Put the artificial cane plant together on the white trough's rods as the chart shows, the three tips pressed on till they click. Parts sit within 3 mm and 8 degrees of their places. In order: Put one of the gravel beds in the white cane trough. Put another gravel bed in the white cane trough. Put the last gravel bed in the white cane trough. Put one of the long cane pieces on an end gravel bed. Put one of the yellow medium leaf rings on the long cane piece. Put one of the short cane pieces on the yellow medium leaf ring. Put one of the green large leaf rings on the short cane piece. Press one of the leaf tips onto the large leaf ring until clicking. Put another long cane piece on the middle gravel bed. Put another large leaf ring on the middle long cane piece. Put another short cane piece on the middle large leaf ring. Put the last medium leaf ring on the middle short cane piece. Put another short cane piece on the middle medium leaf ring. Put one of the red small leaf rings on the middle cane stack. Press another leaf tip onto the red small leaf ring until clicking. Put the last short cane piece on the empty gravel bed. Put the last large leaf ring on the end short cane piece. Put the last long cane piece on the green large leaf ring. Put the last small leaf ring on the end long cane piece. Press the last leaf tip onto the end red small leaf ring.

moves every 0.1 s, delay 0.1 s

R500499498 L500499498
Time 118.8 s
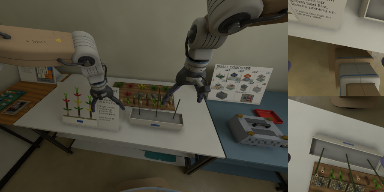C544 R538575321500600500400500492126t500426646i500574647e583491291 L455602333500600500600500508126t500575646i500426647e421514294 E495544

hold
L500501497499499498500
L501503494497497495500
L501506491496494492500
L502508488494491490500
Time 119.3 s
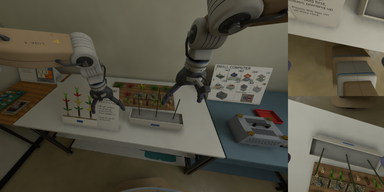C544 R538575321500600500400500492126t500426646i500574647e583491291 L456604331506600497599494512126t500575646i500426647e417516294 E495544

L502510485492489487500
L502510484490486484500
L499510483488484482500
L497508483487482481500e460532491
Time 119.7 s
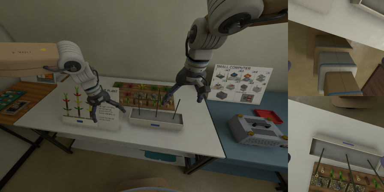C544 R538575321500600500400500492126t500426646i500574647e583491291 L457609324532594485590475536126t500575646i500426647e405524293 E495544

L494506484487479480500e456535485
L489504484486476480500e453537479
R500498499 L482502485485474479500
L474499487485472479500
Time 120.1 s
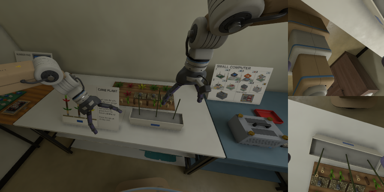C544 R538575321500600500400500492126t500426646i500574647e583491290 L453610319562577484562464570126t500575646i500426647e385538284 E495544

L465497488486471481500
L457496487486471483500e460525446
L449494484487471485500e463519442
L442492482487470488500e468509436
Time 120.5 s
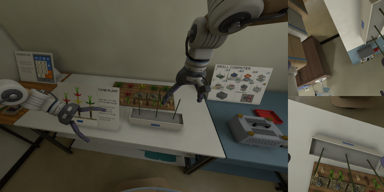C544 R538575321500600500400500492126t500426646i500574647e583491291 L434608314581559502518471594126t500575646i500426647e367548262 E495544

L436490478488470491500e473499432
L435486474490472494500e480490433
L433482470490473497500
L436478467491476499500
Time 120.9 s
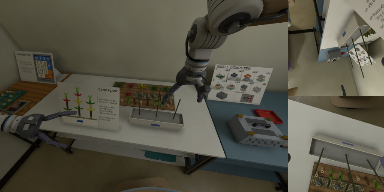C544 R538575321500600500400500492126t500426646i500574647e584491291 L410603306580555524482484597126t500575646i500426647e358544233 E495544

L441473465491479502500e499463446
L447469464491481505500e506456453
L456466465491484507500e512451463
L465463469492487508500e516451470
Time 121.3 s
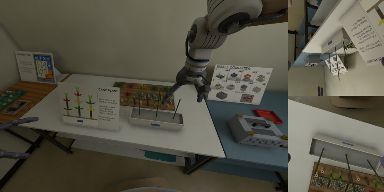C544 R538575322500600500400500492126t500426646i500574647e584491291 L387592293567563538455493589126t500575646i500426647e360526212 E495544

L473463472492490509500e519451479
L481465477492493509500e521452488
L488469481492495509500e522456495
L493471485492496509500e522461499
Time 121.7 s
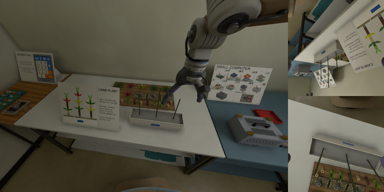C544 R538575322500600500400500492126t500426646i500574647e583491292 L376577282551577537445497583126t500575646i500426647e368506205 E495544

L497474487492497508500e521465502
L500479490493499507500e518471505
L502483493495500506500e516476506
L503487495496500504500e513482506
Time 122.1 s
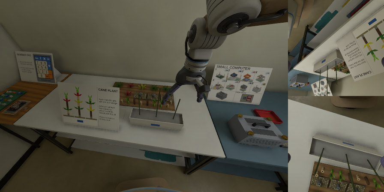C544 R538575322500600500400500492126t500426646i500574647e583491292 L376569279543585531443498582126t500575646i500426647e377494206 E495544

L503491496497499503500
L502494497
hold
hold
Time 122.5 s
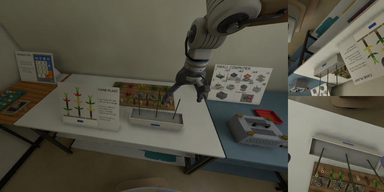C544 R538575322500600500400500492126t500426646i500574647e583491291 L376568278541586529443499582126t500575646i500426647e379490206 E495544

L501499499
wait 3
L502498498
L503497498
hold
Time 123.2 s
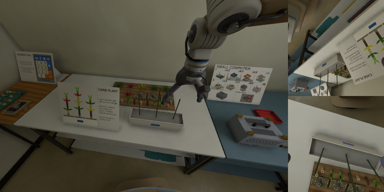C544 R538575322500600500400500492126t500426646i500574647e583491291 L376567278541586530443499582126t500575646i500426647e379490206 E495544

hold
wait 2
B500501497
B499503492
B498505485
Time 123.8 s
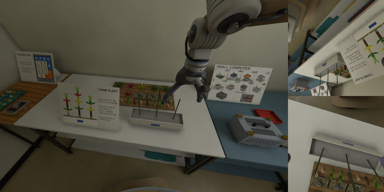C544 R538575322500600500400500492126t500426646i500574647e583491291 L376567278541586530443499582126t500575646i500426647e379490206 E495544

B498507479
B498509473
B497511467
B497512461
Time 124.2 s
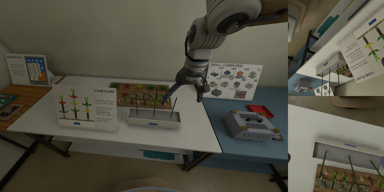C544 R538575322500600500400500492126t500426646i500574647e583491290 L376567278541586530443499582126t500575646i500426647e378490207 E495544

B496514455
B496516450
B495519444
B495520439
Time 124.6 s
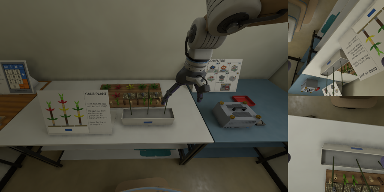C544 R538575322500600500400500492126t500426646i500574647e583491289 L376567278541586529443499582126t500575646i500426647e378490208 E495544

B495522434
B495523431
B494524427
B494525422
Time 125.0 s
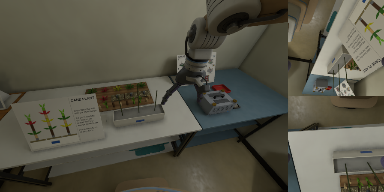C544 R538575322500600500400500492126t500426646i500574647e583491291 L376567278541586529443499582126t500575646i500426647e379490206 E495544

B494526421
B494527417
B494528415
B494529413
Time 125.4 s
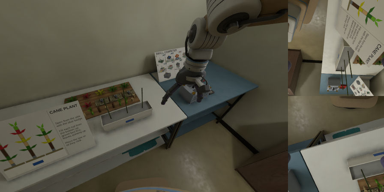C544 R538575322500600500400500492126t500426646i500574647e583491292 L376567278541586529443499582126t500575646i500426647e379490206 E495544

B493529411
L501498498500500500500 B493529412
B493530409
B494530410
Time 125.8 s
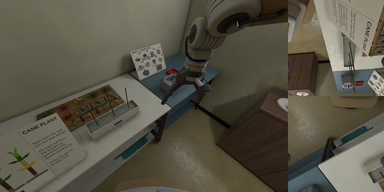C544 R538575322500600500400500492126t500426646i500574647e583491292 L376567278541586529443499582126t500575646i500426647e379490206 E495544

B494530409
L501499500 B494529411
B494529412
B494529413
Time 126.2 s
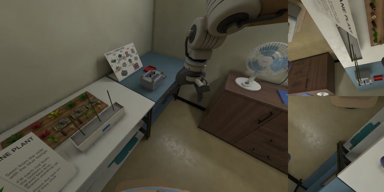C544 R538575322500600500400500492126t500426646i500574647e584491288 L376567278541586529443500582126t500575646i500426647e378490210 E495544

B493528415
B494526419
B494526422
B494525426
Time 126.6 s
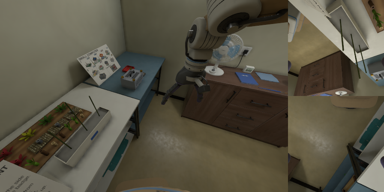C544 R538575322500600500400500492126t500426646i500574647e584491289 L376567278541586529443499582126t500575646i500426647e378490209 E495544

B494524428
B495522432
B495521436
B495519442
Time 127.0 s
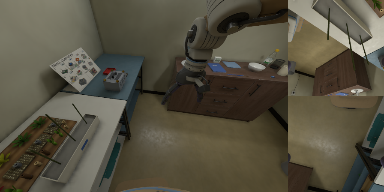C544 R538575322500600500400500492126t500426646i500574647e584491292 L376567278541586529443499582126t500575646i500426647e380490206 E495544

B496517447
B496516452
B497514459
B497512464
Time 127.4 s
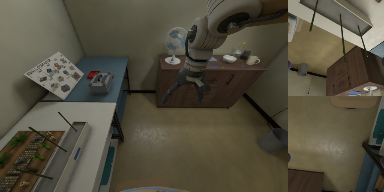C544 R538575322500600500400500492126t500426646i500574647e583491292 L376567278541586529443499582126t500575646i500426647e380490206 E495544

B497510469
B498508475
B498506481
B499504488
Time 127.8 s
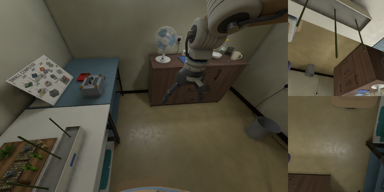C544 R538575322500600500400500492126t500426646i500574647e584491291 L376567278541586529443499582126t500575646i500426647e380490206 E495544

B499502494
hold
hold
hold
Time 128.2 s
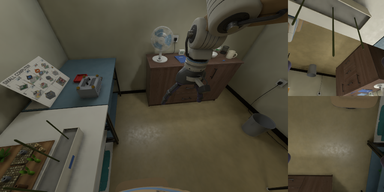C544 R538575322500600500400500492126t500426646i500574647e583491291 L376567278541586529443499582126t500575646i500426647e380490206 E495544

hold
E504500
E521499
E548498
E581496
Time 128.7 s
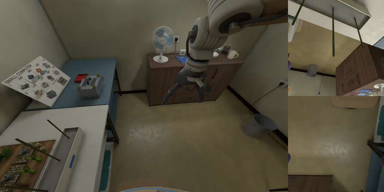C544 R544575319500600500400500499126t500426646i500574647e587491286 L380567286543586526449499586126t500575646i500426647e378490214 E499544

E613495
E639494
E657493
E663493
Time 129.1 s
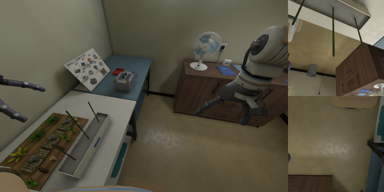C543 R577575292500600500409500541126t500426646i500574647e602491243 L414568331550586506489499599126t500575646i500426647e382491266 E524543

E660493
E648493
E626494
E595496
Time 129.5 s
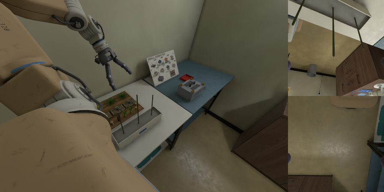C541 R598576231500600500453500588126t500426646i500574647e589492178 L494568362543586474552499585126t500575646i500426647e429491330 E561541

E560497
hold
hold
hold
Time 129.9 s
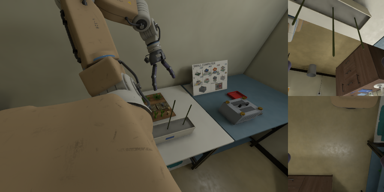C540 R595576205500600500478500598126t500426646i500574647e572492156 L529569359535586464573499568126t500575646i500426647e458492345 E577540

hold
hold
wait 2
R499503499e507512500 L499502498e500506503
R499511499e514529498 L499510498e499516504
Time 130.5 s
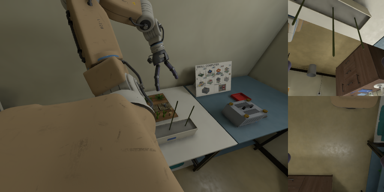C540 R595577204500600500478500598126t500426646i500574647e572493155 L529569358535586463573499568126t500575646i500426647e458491346 E577540

R499520498e518542497 L499519499e499526506
R499524498e516544499 L500524499e499529507
R499524499e511536501 L500523498e499528506
R499523499e505528502 L499522498e499527505
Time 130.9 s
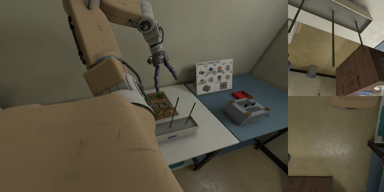C540 R595578204499600500478500598126t500426646i500574647e578502154 L529570358535586463573499568126t500575646i500426647e457495348 E577540

R499517499e500520502 L498517499e500525503
R498511498e498515502 L498510499e500521501
R499503498 Le501511501
hold
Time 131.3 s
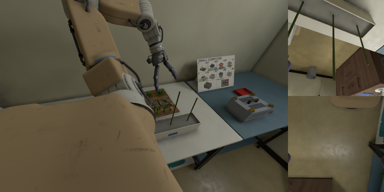C540 R594576204500600500478500598126t500426646i500574647e577501154 L529568358535586463573499568126t500575646i500426647e455496348 E577540

hold
hold
hold
L497505504500499500500t500488500i500512500
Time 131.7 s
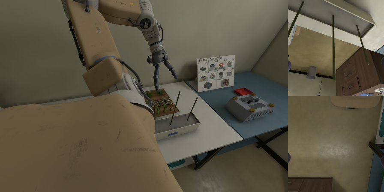C540 R594576204500600500478500598126t500426646i500574647e577501154 L529569358535586463573499568126t500575646i500426647e456496348 E577540

L494513511500498501500
L491522519500497501500t500489500i500511500
L488528524500496500500t500493499i500510499
L486532528500495500500t500494500i500511500
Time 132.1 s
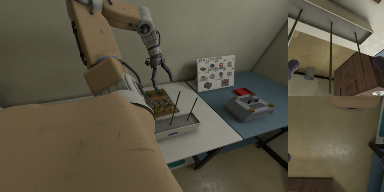C540 R594576204500600500478500598126t500426646i500574647e577501154 L526577366536586464571500571103t500560646i500441647e457499352 E577540

L485535531501495500500t500495500i500511500
L485537532501495500500t500494500i500512500
L485537531501494500500t500493500i500512500
L485538532501494501500t500492500i500512500
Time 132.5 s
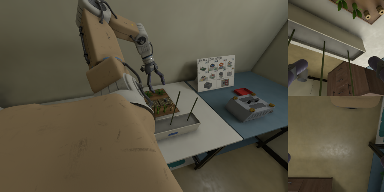C540 R594576204500600500478500598126t500426646i500574647e577501153 L519595381539586467564501576078t500551646i500457647e459507358 E577540

L485537532501494501500t500492500i500512500
L485537532501494500500t500492500i500512500
L485536532502495500500t500492500i500512500
L485536532502495500500t500492500i500506500
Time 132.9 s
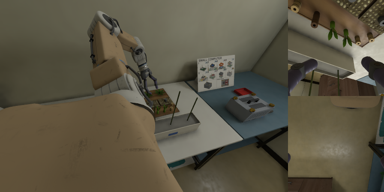C540 R594576204500600500478500598126t500426646i500574647e577501153 L514609393540586469560501580057t500542646i500469647e464519364 E577540

L486537531501494500500t500489500i500505500
L490537525501494500500t500488500i500504500
L495537518501495500500t500488500
L500531508501496500500t500494498i500512497
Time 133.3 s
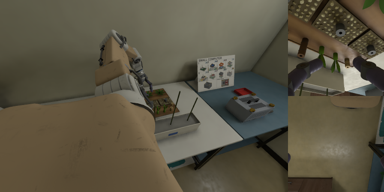C541 R594576204500600500478500598126t500426646i500574647e577501153 L510625404542586472554501584038t500529646i500474647e470534369 E577540

L504522501501496500500t500496500i500501500
L504511499
hold
L499499498
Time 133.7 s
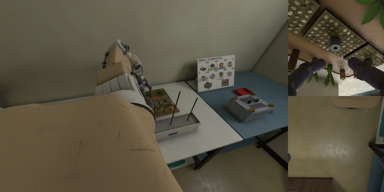C540 R594576204500600500478500598126t500426646i500574647e577501153 L511631405543586474551500586032t500525646i500476647e471539369 E577540

hold
hold
L501505496
L504513494
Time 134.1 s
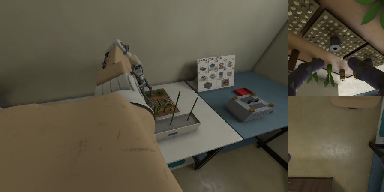C540 R594576204500600500478500598126t500426646i500574647e577501153 L512632405543587475551500586032t500525646i500476647e471539369 E577540

L508520492
L509522492t500499500i500501500
L507521493t500495499i500506499
L504517495t500499500i500501500
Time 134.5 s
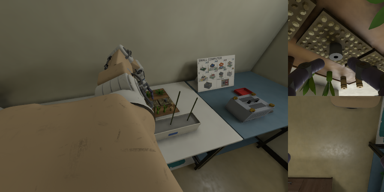C540 R594576204500600500478500598126t500426646i500574647e577501153 L515642402543586474551500586027t500522646i500478646e474546370 E577540

L502510496
L500504497t500501500i500499500
L499501498
L499499498
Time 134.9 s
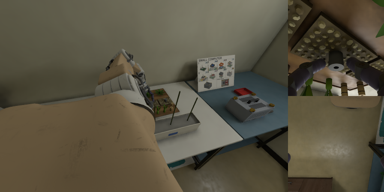C540 R594576204500600500478500598126t500426646i500574647e577501153 L516645402543587474551500586029t500523646i500478646e475548370 E577540

hold
Lt500495500i500504500
hold
Li500504500
Lt500495500i500505500
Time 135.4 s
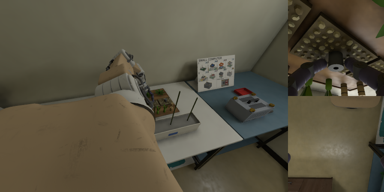C540 R594576204500600500478500598126t500426646i500574647e577501153 L516645402543587475551500586021t500519646i500481646e475548370 E577540

Lt500501500
Lt500498499i500503499
Lt500492497i500511496
Lt500486495i500519492
Lt500485494i500521491
L498496498t500485494i500522491
L498493498
L499488498t500490496i500515494
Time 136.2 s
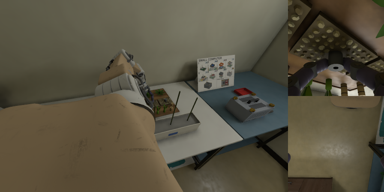C541 R594576204500600500478500598126t500426646i500574647e577501153 L516644402543587475551500586016t500516646i500484646e474547370 E577540

L499484498t500494498i500509497
L499479498
L498478497t500492497i500512495
L498480497t500490496i500515494
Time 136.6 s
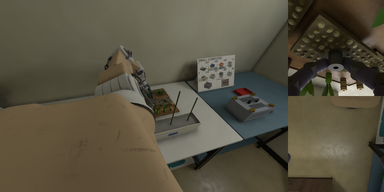C541 R594576204500600500478500598126t500426646i500574647e577501153 L516638402543587475551500586017t500517646i500483646e472542370 E577540

L498485498t500488495i500517493
L499490498t500487495i500518492
L499495498t500486494i500521491
Lt500485494i500522490
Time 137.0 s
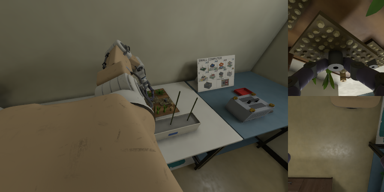C540 R594576204500600500478500598126t500426646i500574647e577501153 L516633402543587475551500586016t500516646i500484646e471539369 E577540

hold
L498497498i500521491
L498488497
L499476496
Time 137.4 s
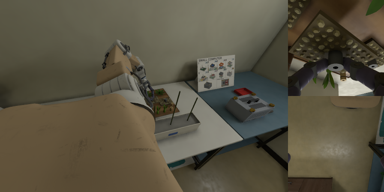C541 R594576204500600500478500598126t500426646i500574647e577501153 L516633402543587474551500586015t500516645i500484646e471537369 E577540

L499463492
L499455486
L498451478500501500500
L498452472
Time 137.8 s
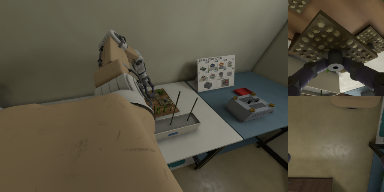C541 R594576204500600500478500598126t500426646i500574647e577501153 L516618398543587475550500586015t500516645i500484646e464523366 E577540

L499451468e478467481
L501452466
L507454466
L515458467499501500500
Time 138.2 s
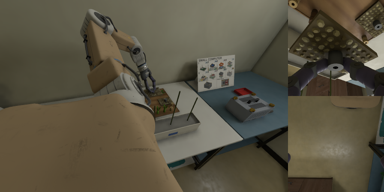C540 R594576204500600500478500598126t500426646i500574647e578501153 L517597384543587476551499586015t500516645i500484646e455510357 E577540

L527462469
R499499499 L536468473
L542473476
L546477477499501499500
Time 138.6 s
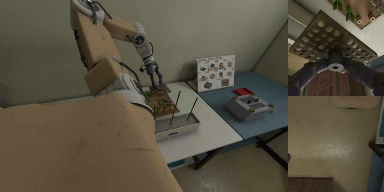C540 R594576204500600500478500598126t500426646i500574647e577501154 L531584373542587475551500586015t500516645i500484646e456505355 E577540

L546481476
L546483473499501499500
L546485470
L544488469
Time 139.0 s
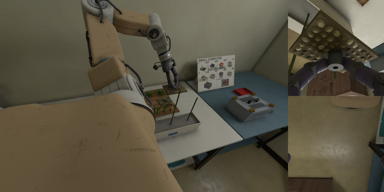C540 R594576204500600500478500598126t500426646i500574647e577501153 L548578364542587474552500585015t500516645i500484646e467505360 E577540

L540492470
L537497472500501499500
L529501478
L520503485500500499500
